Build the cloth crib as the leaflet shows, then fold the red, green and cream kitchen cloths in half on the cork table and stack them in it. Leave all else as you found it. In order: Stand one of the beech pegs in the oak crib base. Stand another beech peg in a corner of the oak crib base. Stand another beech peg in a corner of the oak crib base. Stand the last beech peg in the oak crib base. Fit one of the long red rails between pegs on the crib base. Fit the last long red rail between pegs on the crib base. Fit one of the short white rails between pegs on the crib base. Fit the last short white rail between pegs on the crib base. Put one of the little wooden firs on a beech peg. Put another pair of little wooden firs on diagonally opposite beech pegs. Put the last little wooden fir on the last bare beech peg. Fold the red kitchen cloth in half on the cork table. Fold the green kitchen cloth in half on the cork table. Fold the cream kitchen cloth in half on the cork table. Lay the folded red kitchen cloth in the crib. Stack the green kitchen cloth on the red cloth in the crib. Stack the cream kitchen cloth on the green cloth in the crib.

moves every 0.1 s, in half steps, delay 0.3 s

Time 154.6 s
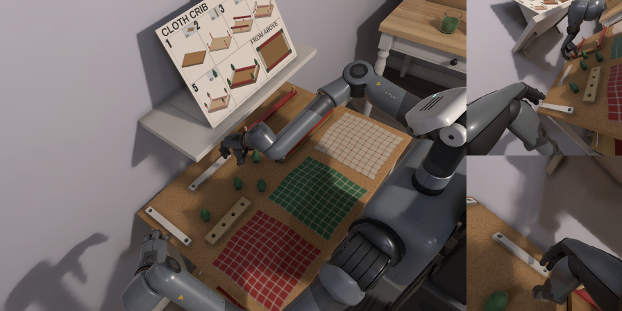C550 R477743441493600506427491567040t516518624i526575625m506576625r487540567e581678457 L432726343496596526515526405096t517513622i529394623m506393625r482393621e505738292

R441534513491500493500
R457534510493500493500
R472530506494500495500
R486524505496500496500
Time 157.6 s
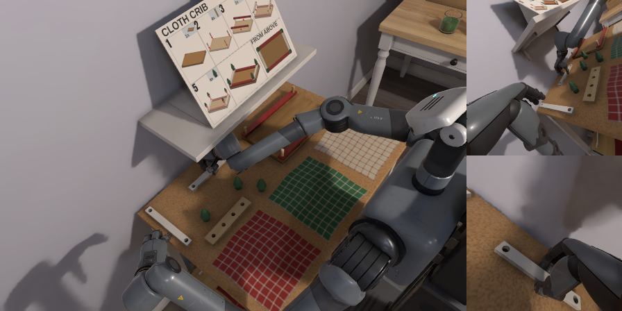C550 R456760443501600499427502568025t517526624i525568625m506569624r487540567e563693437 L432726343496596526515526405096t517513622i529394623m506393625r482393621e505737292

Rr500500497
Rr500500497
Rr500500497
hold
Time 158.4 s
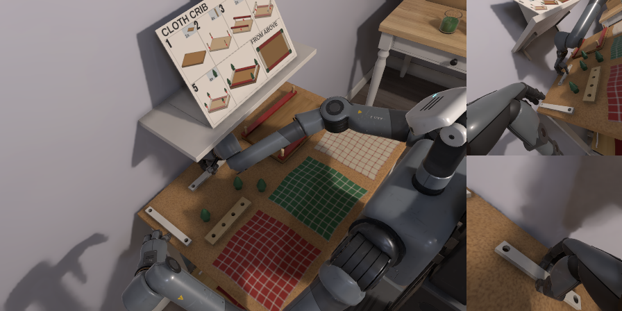C550 R456760443501600499427502568019t517530623i525565624m506566624r487541559e563693437 L432726343496596526515526405096t517513622i529394623m506393625r482393621e505737292

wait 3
R500496500
R500490500
R500484500e498484502
R500480500
R500480502
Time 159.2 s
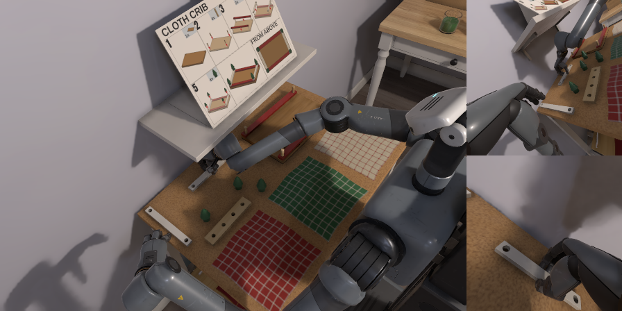C550 R456759443501600499427502568019t517530623i525565624m506566624r486542557e563692437 L432726343496596526515526405096t517513622i529394623m506393625r482393621e505737292

R502484500
R502490500
R500494500
R500496500
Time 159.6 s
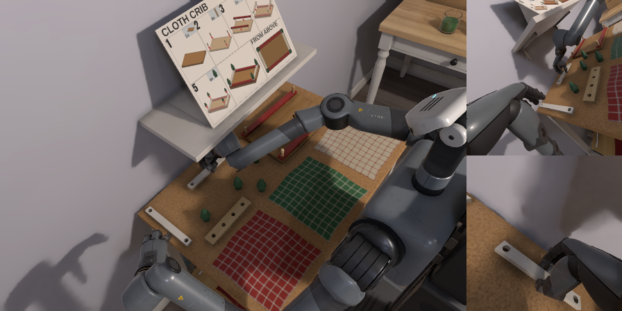C550 R456756443501600499427501568019t517530623i525565624m506566624r487542557e563690437 L432726343496596526515526405096t517513622i529394623m506393625r482393621e505738292

hold
hold
hold
R500498500
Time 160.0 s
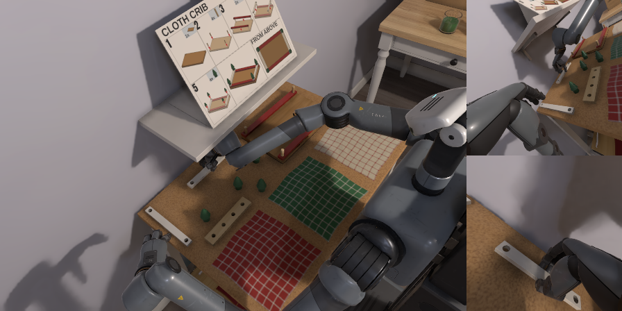C550 R456754443501600499427502568019t517530623i525565624m506566624r486542557e563689438 L432726343496596526515526405096t517513622i529394623m506393625r482393621e505738292

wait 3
R506488499502498504500
R512474499507498509500
R518460500513498513500
R526454500515498517500
R544458502511496515500
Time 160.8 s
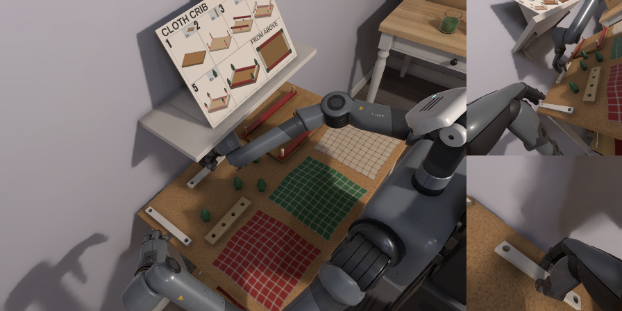C550 R456754442500600500426501567019t517530623i525565624m506566624r487542557e564688439 L432726343496596526515526405096t517513622i529394623m506393625r482393621e505738292

R563466507507494509500e555464559
R577478513502492502500
R588486517500490498500
R592492518498490496500
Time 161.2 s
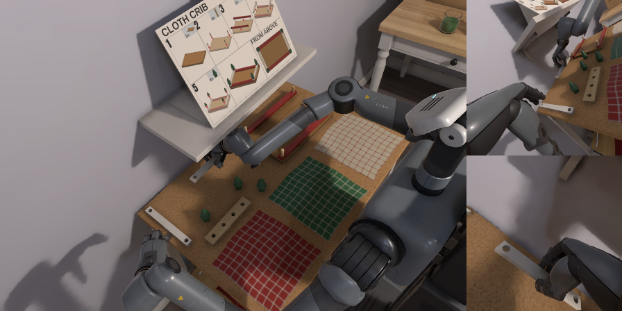C550 R464744443488599510425485565019t517530623i525565624m506566624r486542557e575680452 L432726343496596526515526405096t517513622i529394623m506393625r482393621e505738292

R592492518498492496500e580478547
R592494518497492494500e584476541
R590494518497490494500e585480535
R588496525497486494500e589484529
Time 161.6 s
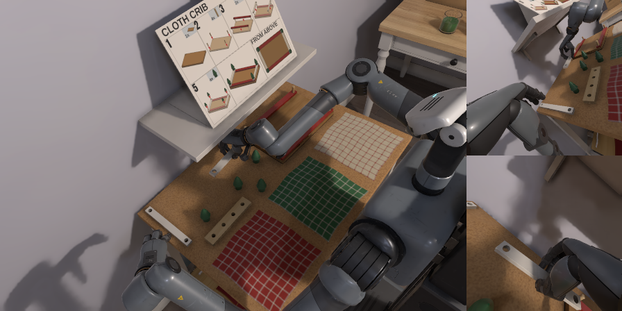C550 R482741446487599509421484560019t517530623i525565624m506566624r487542557e592676464 L432726343496596526515526405096t517513622i529394623m506393625r482393621e505737292

R585496533497482494500e596482524
R578496545497476494500e602482517
R573498556497470494500e603480509
R571500560498468496500e596482500
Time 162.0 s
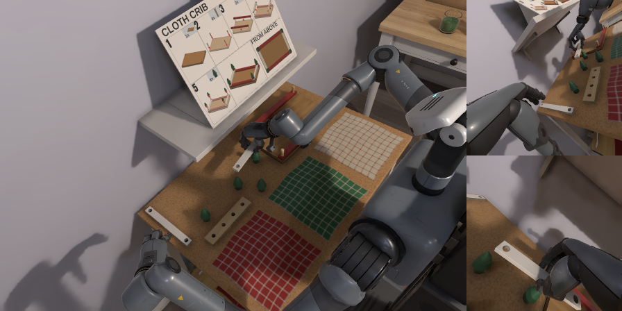C550 R501739451489599507416487553019t517530623i525565624m506566624r486542557e611672471 L432726343496596526515526405096t517513622i529394623m506393625r482393621e505738292

R571500560498468496500
R571498560500468496500
R569498560500466496500
R569498558499466494500
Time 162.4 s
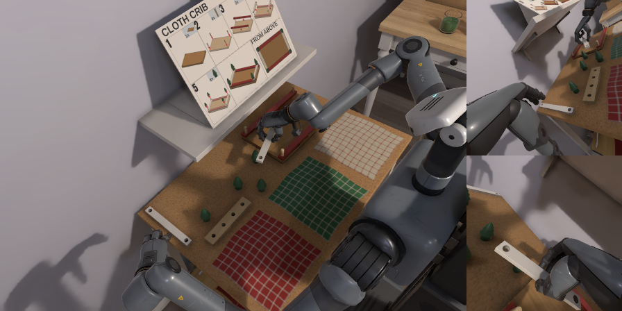C550 R517739462491600504406490533019t517530623i525565624m506566624r487542557e632668471 L432726343496596526515526405096t517513622i529394623m506393625r482393621e505738292

R569498558499468494500
R569498560499468494500
R569500560499468494500
R561500559500466496500
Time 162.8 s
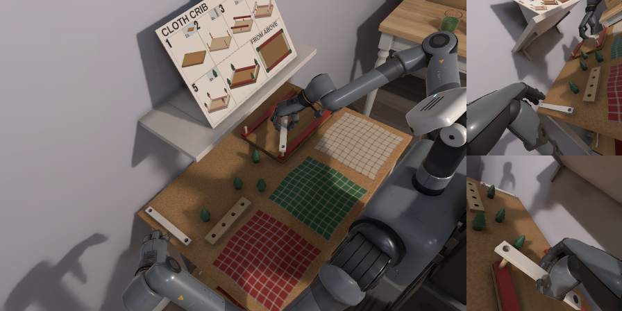C550 R530739473493600502401493512019t517530623i525565624m506566624r486542557e643664468 L432726343496596526515526405096t517513622i529394623m506393625r482393621e505738292

R553502558500466496500
R539502557499466494500
R529504558501464494500e473508512
R523504558502464496500
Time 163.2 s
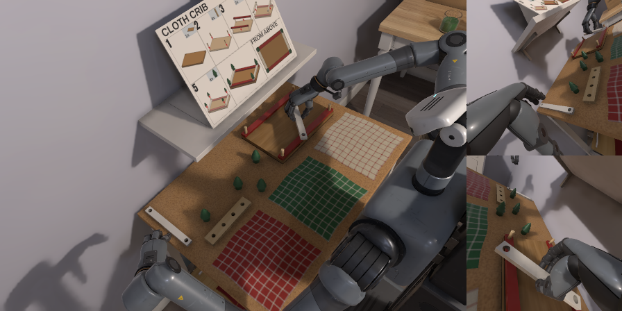C550 R545739485495600500401495489019t517530623i525565624m506566624r486542557e652664465 L432726343496596526515526405096t517513622i529394623m506393625r482393621e505738292

R523504556502466498500
R523506556502466498500
R525506558502468496500
R525506558502468496500
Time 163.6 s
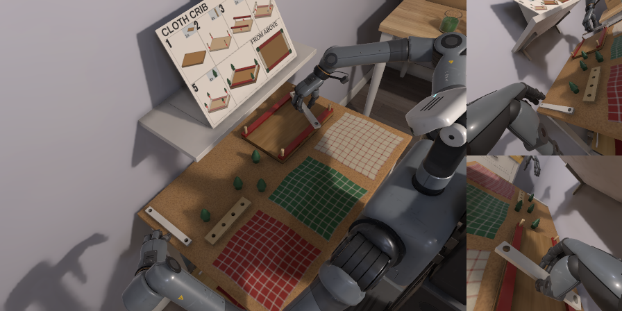C550 R552739498498600500407498464019t517530623i525565624m506566624r486542557e648666467 L432726343496596526515526405096t517513622i529394623m506393625r482393621e505738292

R523506556502468498500
R516506547500472498500
R511506537502480498500
R504508526502488498500
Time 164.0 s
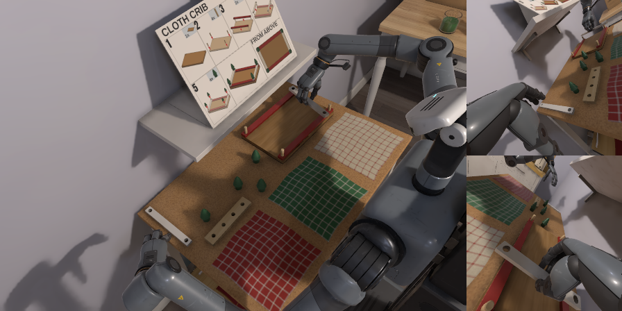C550 R558741510500600500418500443019t517530623i525565624m506566624r487542557e640671471 L432726343496596526515526405096t517513622i529394623m506393625r482393621e505738292

R499508516e472504502
R497508508
R496504504
R496502502
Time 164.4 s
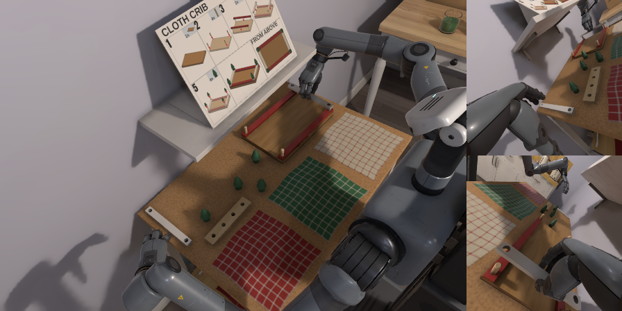C550 R560742518500600501428501430019t517530623i525565624m506566624r486542557e630675473 L432726343496596526515526405096t517513622i529394623m506393625r482393621e505738292

hold
hold
hold
R502498502
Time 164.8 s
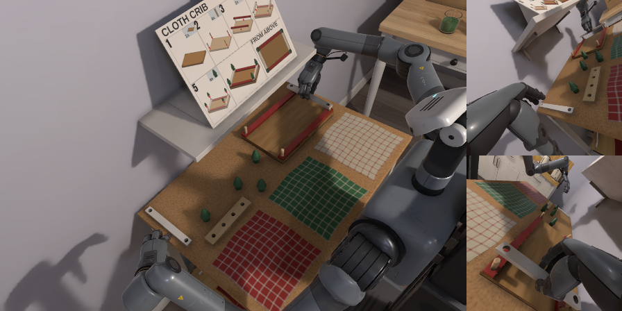C550 R560743520501600501429501430019t517530623i525565624m506566624r487542557e627676473 L432726343496596526515526405096t517513622i529394623m506393625r482393621e505738292

R504500502500498500500
R504500504
R504500506
R507500507
R509500507
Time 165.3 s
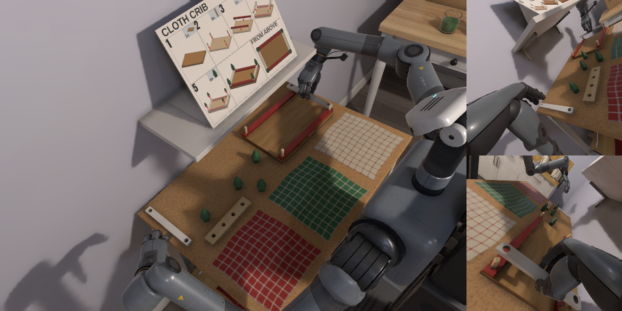C550 R560743520501600501429501429019t517530623i525565624m506566624r487542557e627676473 L432726343496596526515526405096t517513622i529394623m506393625r482393621e505738292

R509500507
R507500507502500502500
R507502507
R506502505500498500500
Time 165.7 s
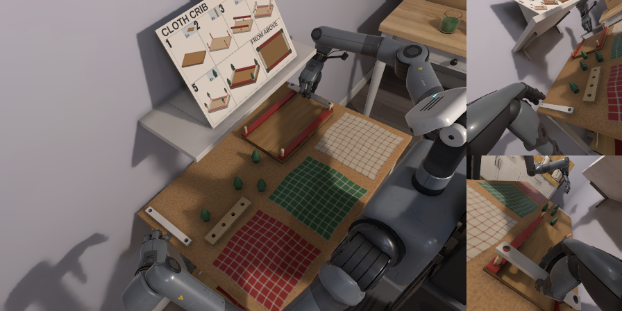C550 R562743521501600501429501429019t517530623i525565624m506566624r486542557e627677473 L432726343496596526515526405096t517513622i529394623m506393625r482393621e505738292

R504504504
R500508502500500500500
R500510500
R500510500
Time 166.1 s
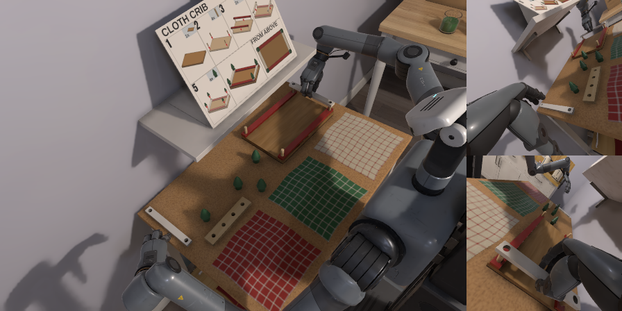C550 R563744523500600501430501429019t517530623i525565624m506566624r486542557e626677473 L432726343496596526515526405096t517513622i529394623m506393625r482393621e505738292

R500508500
R500506500
R500504500
hold
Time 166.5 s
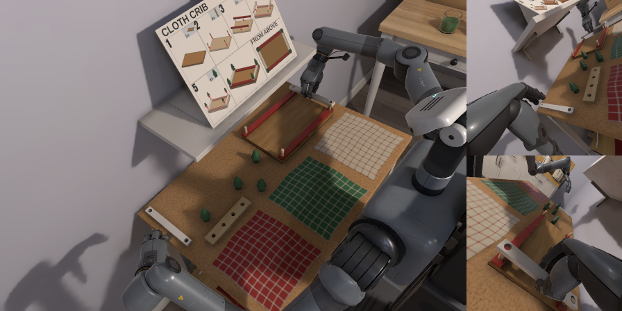C550 R563746523500600501430501429019t517530623i525565624m506566624r487542557e626678473 L432726343496596526515526405096t517513622i529394623m506393625r482393621e505738292

hold
hold
hold
hold
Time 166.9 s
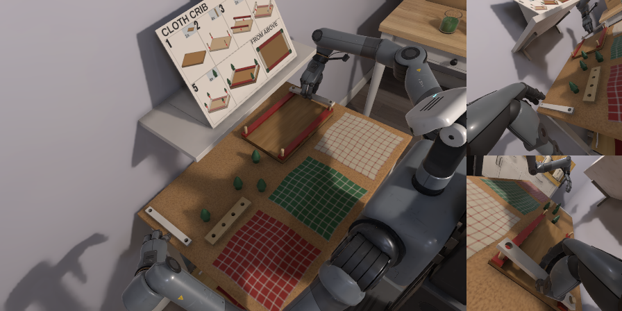C550 R563746523500600501430501429019t517530623i525565624m506566624r486542557e626678473 L432726343496596526515526405096t517513622i529394623m506393625r482393621e505738292

R500498500
R502496500
R502496500500498500500
hold
R502500500500496500500
hold
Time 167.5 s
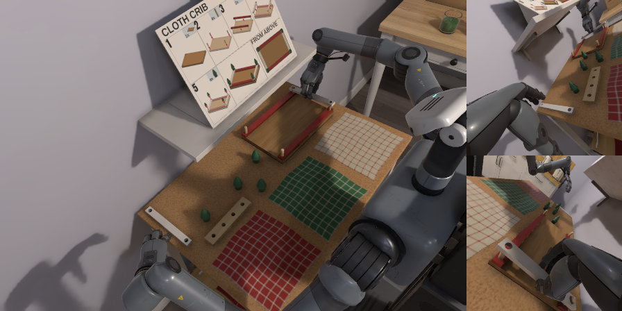C550 R563746523500600501430501429019t517530623i525565624m506566624r487542557e626678473 L432726343496596526515526405096t517513622i529394623m506393625r482393621e505738292

R502500500502498502500
R502500500
R502502500502500504500
hold
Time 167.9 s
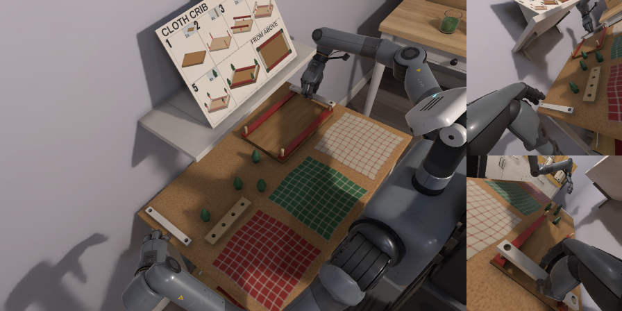C550 R563746523500600502431501427019t517530623i525565624m506566624r486542557e626678473 L432726343496596526515526405096t517513622i529394623m506393625r482393621e505738292

R502502500502500502500
R502502500502500502500
R502502500502500502500t503518494i499491498
R500502498502500502500
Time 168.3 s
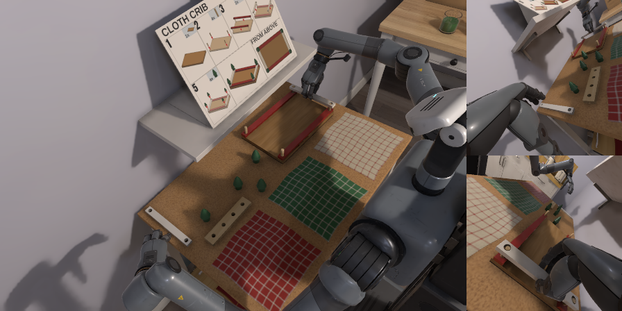C550 R563746523498600503431501427019t517530623i525565624m506566624r486542557e627678473 L432726343496596526515526405096t517513622i529394623m506393625r482393621e505738292

R500502498502500502500
hold
hold
hold
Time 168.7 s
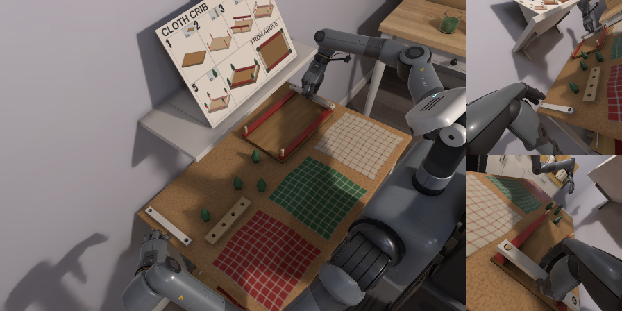C550 R564747523497600505432501427019t517530623i525566624m506566624r486542557e629678473 L432726343496596526515526405096t517513622i529394623m506393625r482393621e505738292

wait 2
R500502500
R500504500
R500508500
R500512500
R500514500
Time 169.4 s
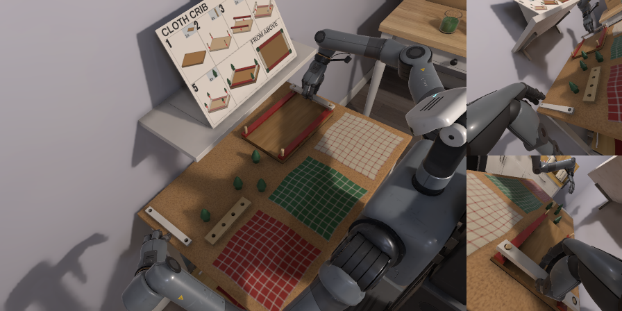C550 R564748523497600505431501427019t518531623i525566625m506566624r486542557e629678473 L432726343496596526515526405096t517513622i529394623m506393625r482393621e505738292

R500514500
R500512500
R500508500
R500504500
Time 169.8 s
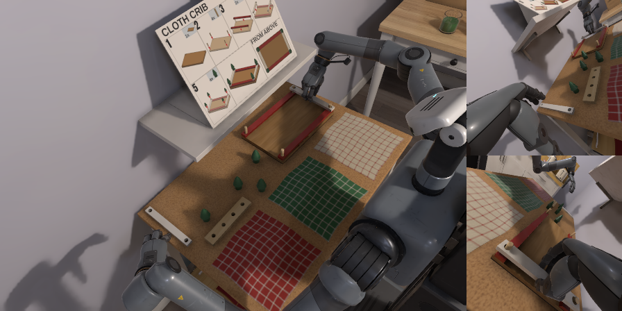C550 R564750523497600505431501427019t518531623i525566625m506566624r487542557e629680473 L432726343496596526515526405096t517513622i529394623m506393625r482393621e505738292

R502504500
hold
hold
R500502500
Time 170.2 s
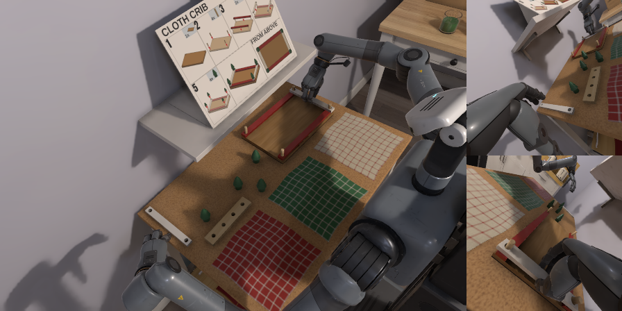C550 R564752523497600505431501427019t517531623i525566625m506566624r486542557e629680473 L432726343496596526515526405096t517513622i529394623m506393625r482393621e505738292

hold
hold
R500504500
hold
R500506500
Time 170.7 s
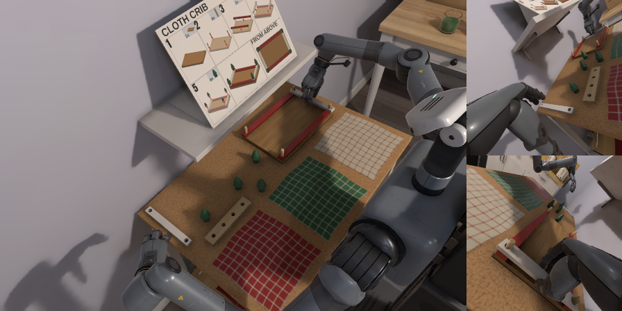C550 R564752523497600505431501427019t517531623i525566625m506566624r486542557e629680473 L432726343496596526515526405096t517513622i529394623m506393625r482393621e505738292

hold
hold
R500506500
hold
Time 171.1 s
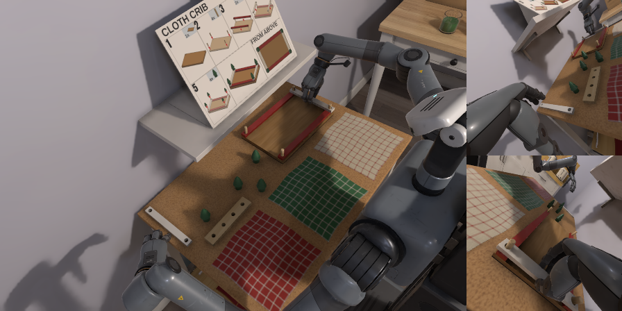C550 R564752523497600505431501427019t517530623i525566624m506565624r486542557e629681473 L432726343496596526515526405096t517513622i529394623m506393625r482393621e505738292

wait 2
Rt500509498i500495499m500496499
R500504500t500501500i500499500m500499500
R500502500t500499500i500501500m500501500
Rt500499500i500502500m500502500
R500500500t500499500i500502500m500503500
Rt500498500i500503500m500503500
R500498500t500491500i501507500m500507500r500499504
Rr500499505
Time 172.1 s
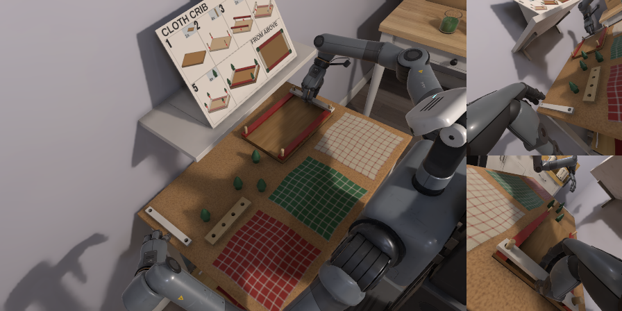C550 R564752523497600505431501427022t517528623i525567625m506567624r486542557e629681473 L432726343496596526515526405096t517513622i529394623m506393625r482393621e505738292

Rm500504501r500499505
Rr500499505
Rr500499505
Lr500502500
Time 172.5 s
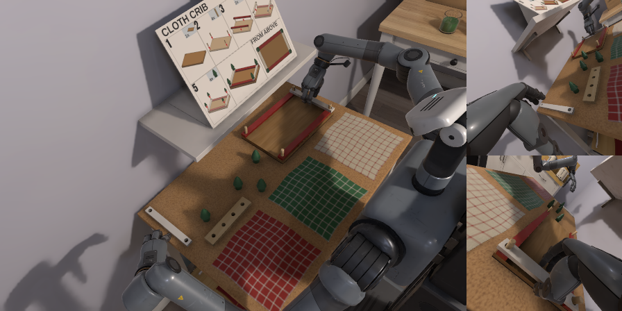C550 R564752523497600505431501427036t517521623i526573625m506573624r487541560e629680473 L432726343496596526515526405096t517513622i529394623m506393625r482393621e505738292

Lr502520501
Lr504551488
Lr505562459
Lr503542450
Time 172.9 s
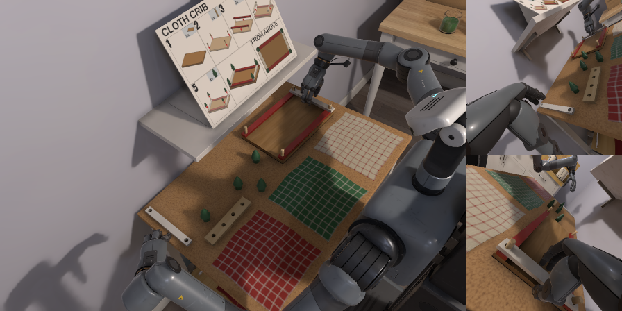C550 R564752523497600505431501427039t517519623i526575625m506575625r487540566e629680473 L432726343496596526515526405096t517513622i529394623m506393625r482395621e505738292

hold
Lr500502486
Lr500501494
R500498500t500497500i500503500m500503500 Lt500497501i500502501m500503500r500499495
